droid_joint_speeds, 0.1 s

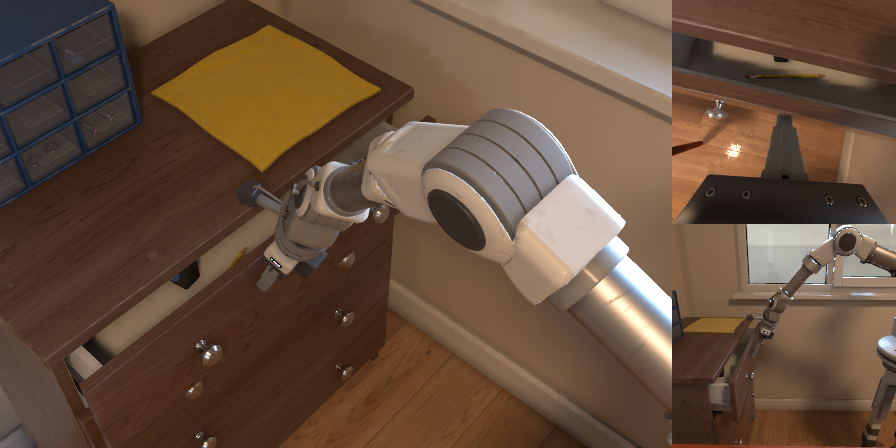R joints 0 62 -13 79 -128 -22 -57, 694 -62 86, 43 7 -90, 14 -99 -1, 0. Torso joints 236. Camera 157 380 948, 46 -50 -74, -74 -67 0

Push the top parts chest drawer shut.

[-0.02, 0.27, -0.14, -0.57, -0.02, -0.20, 0.24, 1.00, 0.000]
